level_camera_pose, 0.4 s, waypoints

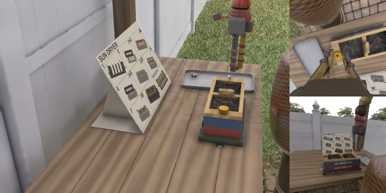R 315 503 1189, 1 100 0, -48 0 -88, 27. Camera 672, -1 47 88, 100 2 0
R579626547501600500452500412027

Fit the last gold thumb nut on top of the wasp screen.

R576630549501600500452500412020
